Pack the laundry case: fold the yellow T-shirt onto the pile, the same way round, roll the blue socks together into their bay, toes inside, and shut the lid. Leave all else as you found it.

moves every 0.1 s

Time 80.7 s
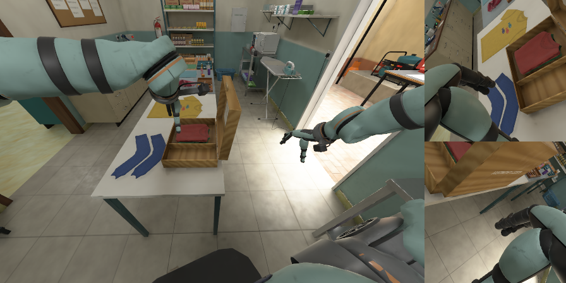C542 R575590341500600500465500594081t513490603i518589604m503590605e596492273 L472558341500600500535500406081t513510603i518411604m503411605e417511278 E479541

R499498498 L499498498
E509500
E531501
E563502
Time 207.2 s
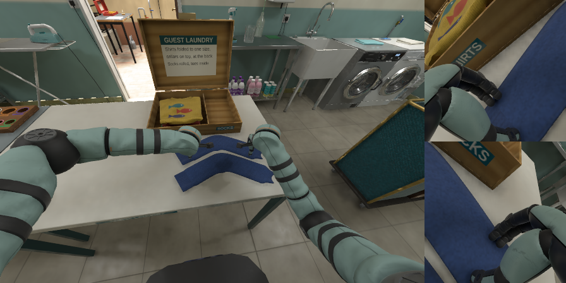C548 R546622351500600500517500599041t513513604i518566605m503567605e579610272 L477621346500600500538500407041t513487604i518434605m503433605e421554292 E491537

R499504498 L499504499
hold
Rt500499501 Lt500501500
hold
Rt500502501i500498501m500498501 L500500499t500498500i500502500m500503500
Rt501508499i500495500m500498500 Lt500492500i500505500
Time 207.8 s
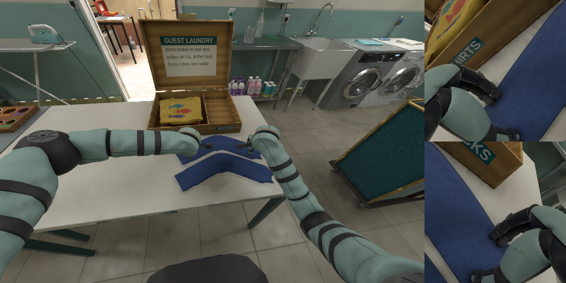C547 R546622351500600501517499599041t512513605i518567605m503567605e579611272 L476622346500600500538500407041t513487604i518434605m503434605e422555292 E491537

Rt502525494i499484497m500492498 Lt502476495i500515498m500508499
Rt504539485i499474492m501486496 Lt503463487i499524494m500512497
Rt503531487i499478493 Lt503470488m500512497
Rt501512496i500490498m500492500 Lt501488496i500510498
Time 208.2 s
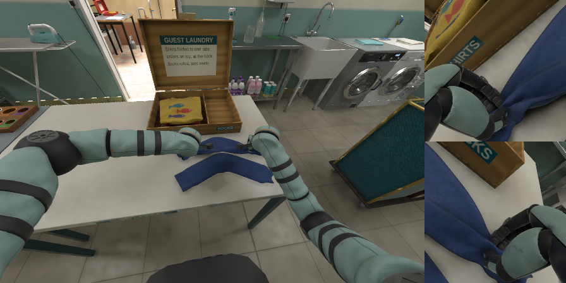C548 R546623351500600500517500599002t514538598i517550602m504554602e579611271 L477622346500600500538500407002t514462599i517449603m504445603e422555292 E491537

R500499499t500504499i500495499m500498501 Lt500497500i500506499m500503500
Rt500499502i501498501m500501502 Lt500502502i500502500m500500501
Rt499489504i501505502m500505502 Lt499511504i500496501m500495502
Rt499482505i501509503m500507503 Lt499518504i500491501m500493502
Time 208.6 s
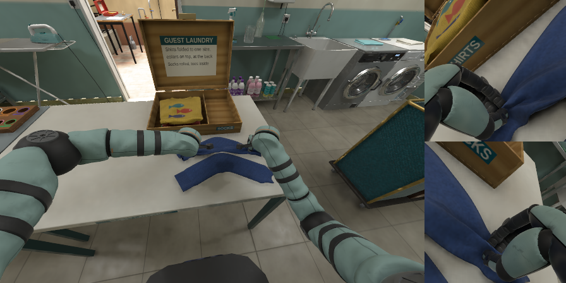C547 R546623351500600501517499599002t514537600i517550603m504553603e579611272 L477622346500600500538500407003t514463600i517450604m503447603e422555292 E491537

Rt499482504i500510502m500507502 Lt499518504i501490502
Rt499484502i500511502m499507502 Li501491502m500495502
Rt499488501i500509501m499506501 Lt499508501i501493501m500496501
Rt500490501 Lm500497501
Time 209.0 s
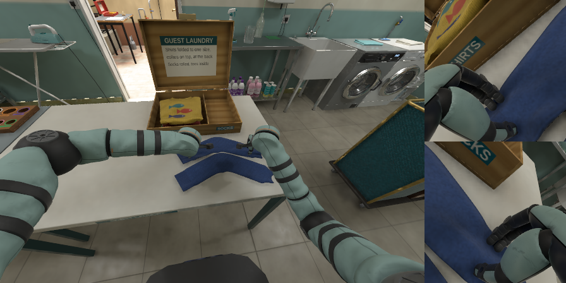C547 R546622352500600501517499599026t513520604i517559605m503559605e579611272 L477622346500600500538500407028t513480605i518440605m503441605e422555292 E491537

Ri501505501 Lt499504500
Lt500503500i500498500
Rt500502500i500499500m500499501 Lt500498500i499501500m500502500
Rt500506500i500495500m500496500 Lt500495500i499505500m500504500
Ri500494500m500495500
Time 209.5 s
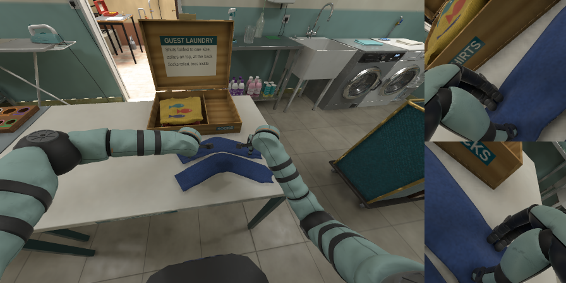C547 R546622352500600501517499599033t512515605i518561606m503561605e579611272 L477622346500600500538500407030t512482604i518439605m504441605e422555292 E491537

Rt500506500 Li500505500
Rt501510498i500494498m501497499 Lt502485496i500510497m500505498
Rt503525492i499484495m501492497 Lt503471488i500519493m500510496
Rt505536483i499476490m501488495 Lt505463482i499523490m500513495
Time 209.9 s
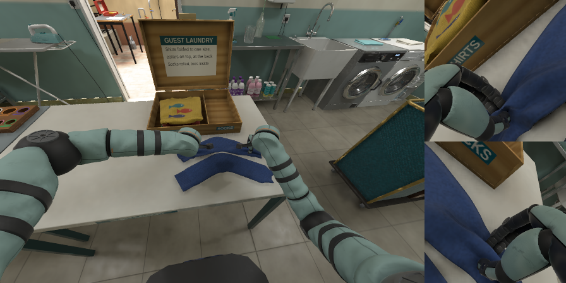C548 R546622351500600500517500599006t513532601i517548603m504553603e579611272 L477622346500600500538500407001t514464600i518452602m503449603e422555292 E491537

Rt505534481i499477489m500487495 Lt504472484i499518492m500511496
Rt504526484i499481491m500491497 Lt504475485i500518492m501509497
Rt504526485m500493498 Lt504476486i501518492m501509497
Rm500492497 Lt504475485i499520491m501510496
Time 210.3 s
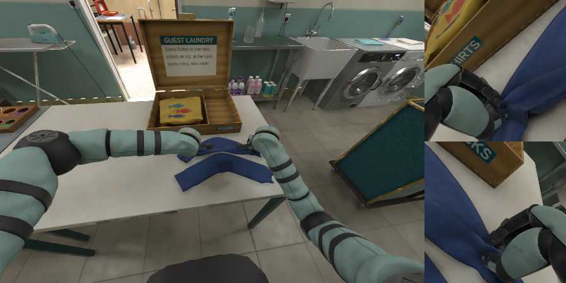C548 R546623351500600501517499599000t514535601i518547603m504548602e579611272 L477622346500600500538500407000t514463601i517451603m504452603e422555292 E491537

Rt504528482i498479489m500491496 Lt504473483i500522490m500511496
Rt504529482i498477489m501490496 Lt504471482i498523489m500512495
Rt504530481i498477488m501490496 Lt504471481i498523488m500512495
Ri498476488m501490496 Lt504470480i498524487m501512494
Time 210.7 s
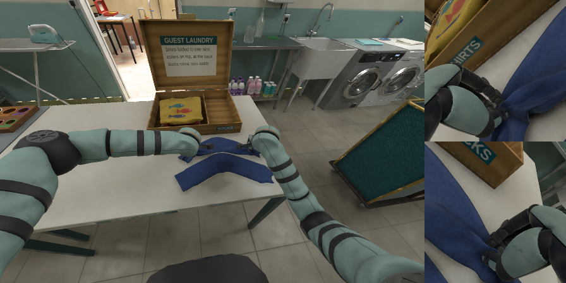C547 R546622351500600501517499599000t514535601i518547604m504546603e579611272 L477622346500600500538500407000t515463601i518451604m502455603e422555292 E491537

Rt505531480i498476487m500489495 Li498525487m502511495
Ri498475487 Lt504470480
Rt505532479i498475486
Rm500489494 Lt504469480i498526486m499511494
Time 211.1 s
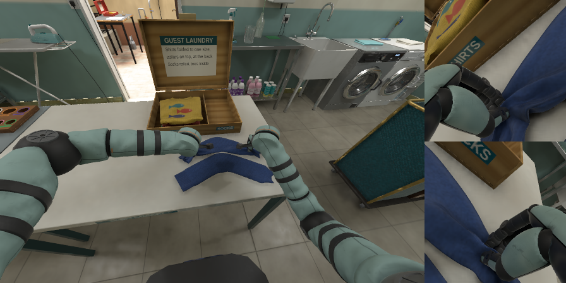C547 R546622352500600501517499599000t514534602i518546604m504545603e579611272 L477622346500600500538500407000t516463601i518451605m506456604e422555292 E491537

Rt505533479
Ri498475486
Rm503491495 Lt504469479i498527485m501510494
Rt505534478i498474485m503491495 Lt504469479i498528485m502509495
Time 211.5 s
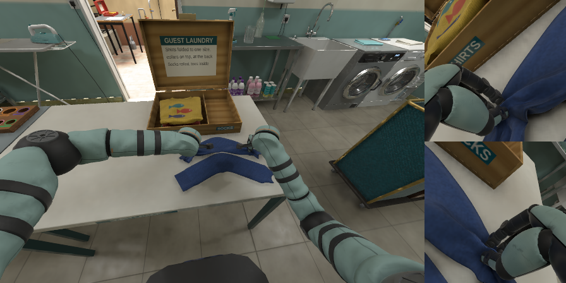C547 R546622352500600501517499599000t514535602i518547605m504544603e579611272 L477622346500600500538500407000t515462601i518450605m504458603e422555292 E491537

Rm502490495
hold
Lm500510494
Lt503468478
R500501500
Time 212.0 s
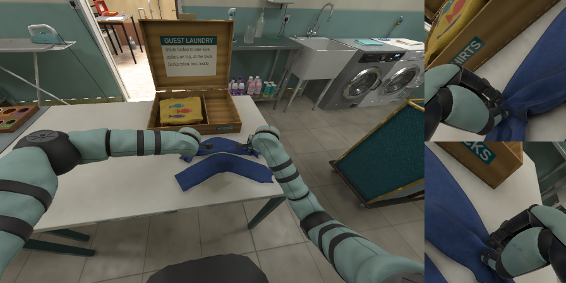C547 R546622352500600501517499599000t515535602i518547605m505544604e579611272 L477622346500600500538500407000t515462602i518450606m504458603e422555292 E491537

R500496499 L500495500i498529484
R500489499 L500489499m501510494
R500481498i498473485 L500482498
R500477496 L500477496
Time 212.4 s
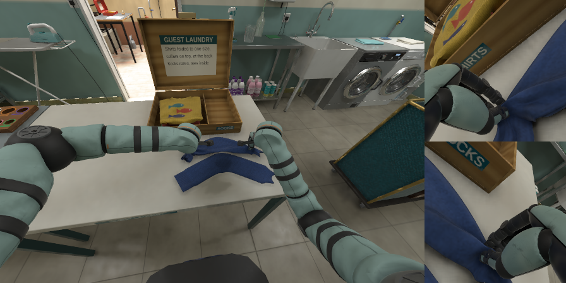C548 R546617350500600500517500599000t515535602i518547605m505544604e578610272 L477617345500600500538500407000t515462602i518450606m503459603e421552291 E491537

R500477495m499489494 L500478494
R500480494t504535477i498472484 L500481494t504468478
R500486493e497498503 L501487493
R501492490m501489494 L501492490
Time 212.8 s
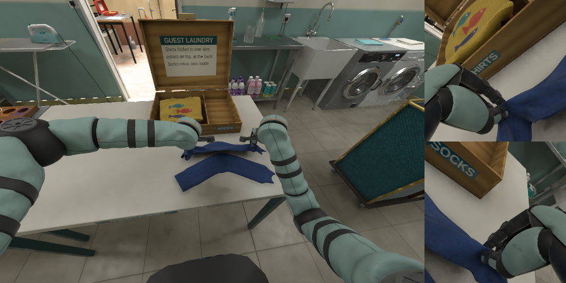C548 R546610348500600501517499599000t514535603i518547605m503543604e575610275 L477610343500600500538500407000t515461602i518450606m503460603e419547292 E491537

R502494484 L502495484i498530483
R503495478t505535476i498471483 L503495478
R503496474m502489494 L503496474t504468477
R503497473 L503497473m502509495
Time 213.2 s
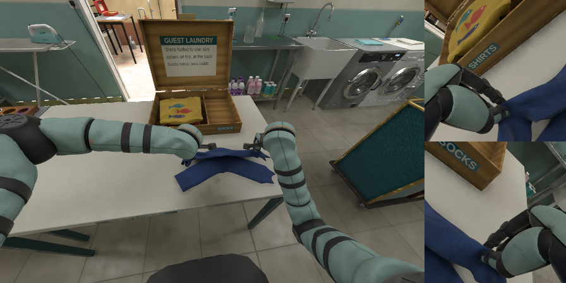C547 R547609339500600501517499599000t514535603i518547606m503542604e574613269 L478609333500600500538500407000t515461602i518450606m503460602e418545291 E491537

R503498476 L503498476
R503499479t505536476 L503499479
R502502482e501505488 L502502482
R501505484e506504488 L502505484
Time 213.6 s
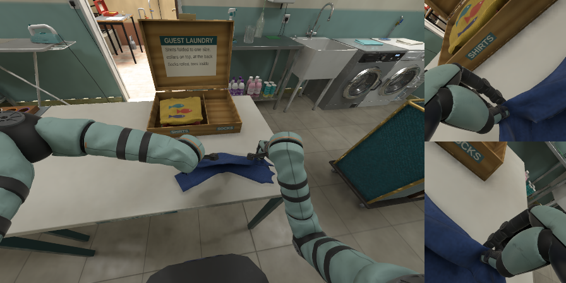C547 R549610330500600501517499599000t514536603i518547606m504543604e573617263 L480610325500600500538500407000t515461602i518450606m503460603e418543291 E491537

R501509486m501488493 L502509486
R502513487 L502512487
R502515488 L501515488
R501515490499500500500i497470482 L501515490
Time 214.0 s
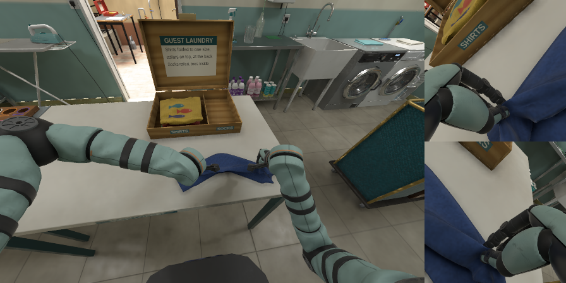C547 R549616325500600500517500599000t514536603i518547606m502542604e578619255 L480616320500600500538500407000t515461602i518450606m503460603e419546292 E491537

R501512493 L501512492
R501508495 L500509494
R500504497 L500504497
hold
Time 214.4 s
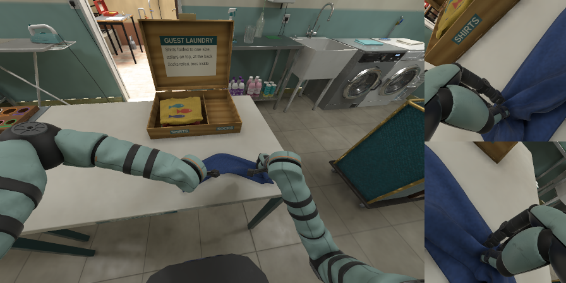C547 R550620323500600500517500599000t514536603i519547606m502542604e581619251 L481620318500600500538500407000t515461602i518450606m503460603e420549292 E491537

L500499499
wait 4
R499499499
hold
hold
Rt505535477i497471483 L499500499t503468478
R499500499t503528484i497477488m502493496 Lt502476486i498524488m501505497
Rt500507497i499494497m501504500 L500500499t499497498i499508496m501494501
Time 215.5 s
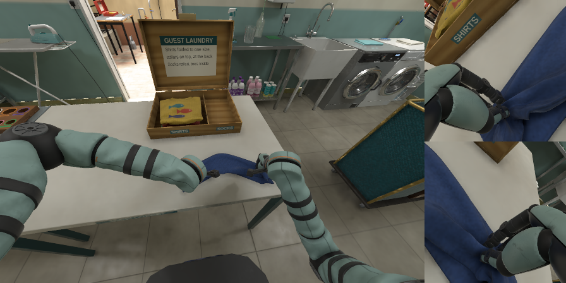C547 R550620324500600500517500599000t514536603i518547606m503542604e581619251 L480620318500600500538500407000t515461602i518450606m503460603e420550292 E491537

R500499499t499486501i499510499m500515501 Lt497518502i499492499m500483502
Rt498476501i499519499m500518501 Lt497527502i500484499m500475502
Rt498470500i499524498m500524500 Lt497533501i500478499m502477501
Rt499482500i500515500m500515500 Lt499518500i500486500m501484500
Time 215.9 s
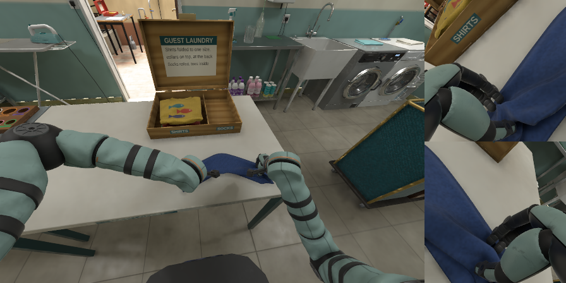C547 R550620323500600500517500599032t513517604i518563605m503560605e581619251 L481620318500600500538500407034t513483604i518437605m503438605e420550292 E491537

Rt500493500i500505500m500508500 Lt500506500i500495500m501494500
Rt500500501 Li500501501
Rm500499501 Lt501493500i500505500m500503500
Lt501485498i500510499m500506499
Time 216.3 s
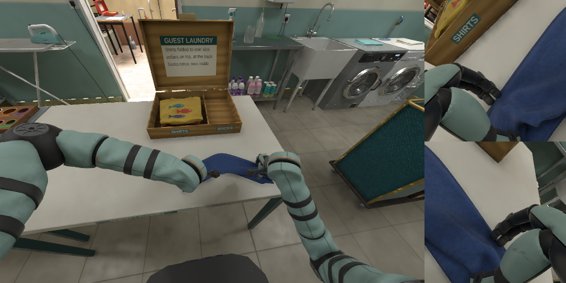C547 R550620323500600500517500599046t512510604i518568605m503568605e581619251 L481620318500600500538500407046t513490604i518432605m504432605e420550292 E491537

Rt500501500 Lt501482497i500512498m500507499
Lt500489498i500508499
Lt500497500m500504500
Lt500502502i500500501m500503501
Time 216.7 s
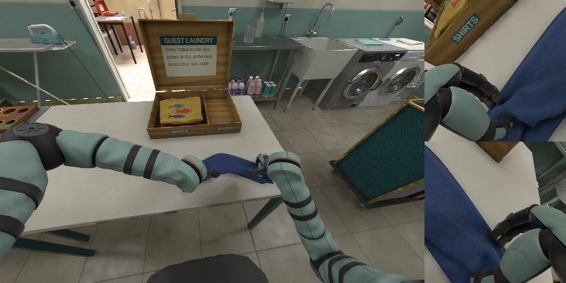C547 R550620323500600500517500599044t512511605i518568605m503567606e581619251 L481620318500600500538500407021t513474602i518443604m504439604e420550292 E491537

Lt500504502
Lm500502501
Lt500501500i500501500m500502500
Lm500502500
L499498499t500501500
hold
L499499498
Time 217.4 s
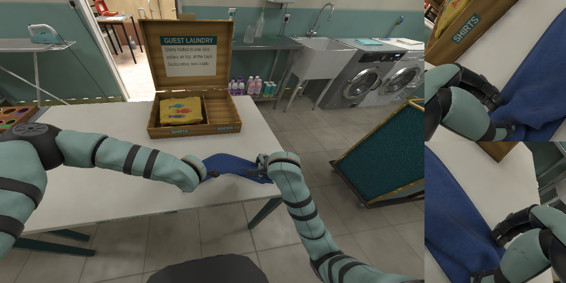C547 R550620323500600500517500599044t513511605i518568605m503567606e581619251 L480620318500600500538500407022t513478604i518443605m504443605e420550292 E491537

Li500499500
Lt500501500
L500498499
R500492499501500500500e489498497 L500492499501500500500e501494498
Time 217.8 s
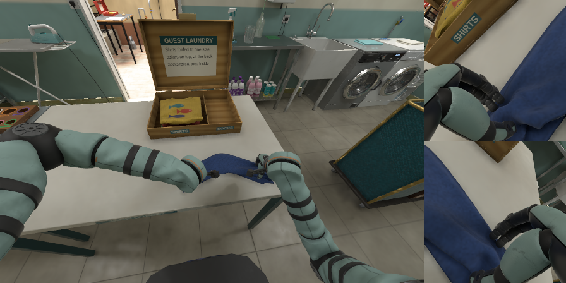C547 R550620323500600500517500599044t513511605i518568605m503567606e581619251 L480620318500600500538500407023t513479604i518443605m504443605e420550292 E491537

R500483499e475494492 L500484499e501486495
R499476498e467487491 L499476499e500480492
R499473498e463483492 L499473498t500506501i500494501m500493501e499479491
R499474499e467480493 L499474498t500510501i500490501m500489501e499481491
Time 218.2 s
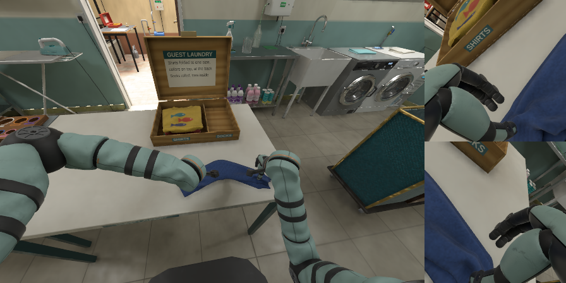C545 R549619328499600501517500599044t512511605i518568605m503567606e566623252 L480619322500600501538501408026t513480604i518441605m504442605e419550293 E491537

R499477500e473478494 L500477499m500490500e500483492
R500480500e477478493 L500480500t500506500e500485492
R500481499e475478492 L500481500e499487492
R499485499e475478491 L500486499e499491492
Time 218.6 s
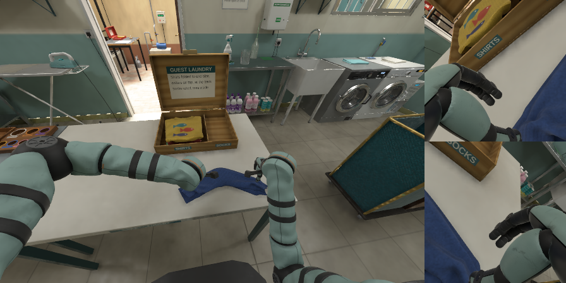C543 R548622334499600500517500599044t512511605i518568605m503567606e553625255 L479622328500600500538501407044t513489605i518433606m504432605e418554295 E491537

R499492499e476483491 L499493499e499499493
R500498499500500499500e483492495 L499498499500500500500e499503497
L500500499
hold
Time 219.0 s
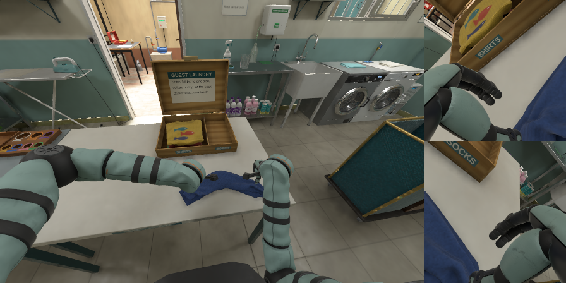C542 R548624335500600500517500599044t512511605i518568605m503567606e546624253 L479625330500600500538500408044t513489605i518433606m504432605e418557295 E491537

hold
R501498498500497500500t500501500i500499501m500498500 L495497499500503500500m500501500
R501499498500493500500t500504499i500497500m500498499e514502501 L489496499500507500500
R501500498501488500500t501513498i500491499m500495499e526503501 L482497500500511500500
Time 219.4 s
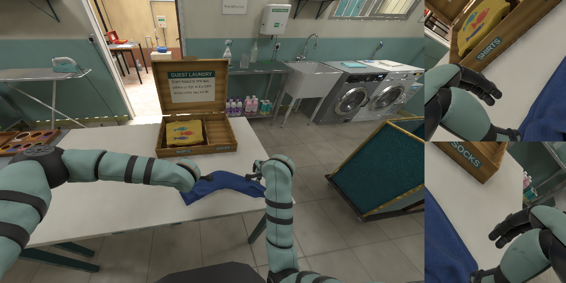C542 R548625335500600500512500599042t513512605i518567605m503566605e549624253 L476624329500600500533500406044t513489605i518433606m504433605e414557294 E491537

R502502498500485500500t500504500i500497500m500498500e533502501 L478497502500514500500t500499500
R502502498500484501500t500498500i500501500m500501500e540500502 L475497503500516500500
R502502498500482501500e546497502 L473497502500517500500
R503503498500482501500e549494503 L473497502500517500500
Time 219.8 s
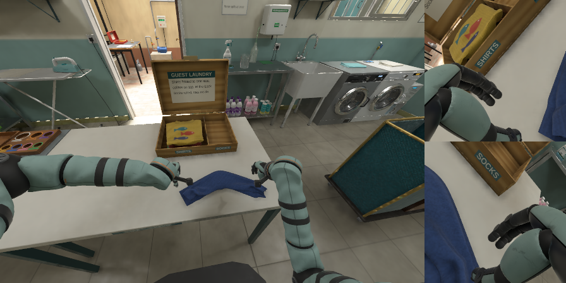C542 R549627335500600500483500599038t513514604i518565605m503565605e566625253 L464623331499600500506500400043t513488605i518433606m504433605e400556287 E491537

R503503497500482501500e542492502 L473497502500517499500
R503503497500481500500 L473497502500517499500
R503502498500481500500 L472497502500517500500
R503503498500482501500 L472497502499517500500
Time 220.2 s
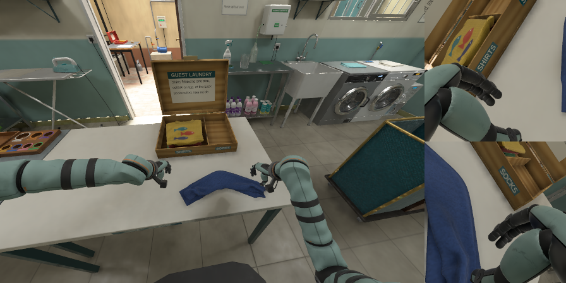C542 R550629334500600500456500590040t513513604i518565605m503566605e580622254 L452623333500600500480500402043t513488605i518433606m504433605e387552277 E491537

R503503498500482501500 L472497502499517500500
R503503498500482501500 L473497502500518500500
R503503498500482500500e509495505 L474497502500518500500
R503502498500482500500 L473497502500517500500
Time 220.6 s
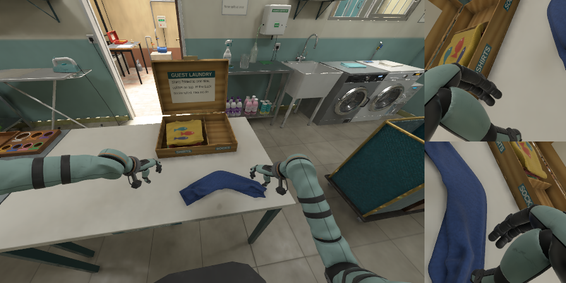C542 R551631333500600500433500574040t513513604i518565605m503566605e586619255 L440622334500600499454499411043t513488605i518433606m504433605e380546270 E491537

R502502498500482501500 L473497502500517499500
R502503498500482500500 L473497502500517500500
R503503498500482500500 L473497503500517500500e498492496
R503503498500483500500 L474497503500517500500
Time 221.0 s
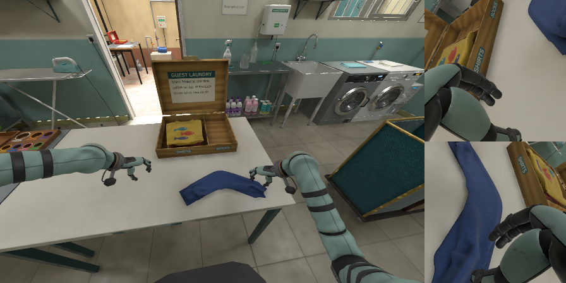C542 R552633333500600500415500552040t513513604i518565605m503566605e591617258 L427622336500600500433500425043t513488605i518433606m504433605e378541266 E491537

R502502498500485500500e503496508 L478497502500515500500
R502501498500488500500 L482497500500512500500
R501500498500491500500 L487497500500509500500
L494498499500505500500
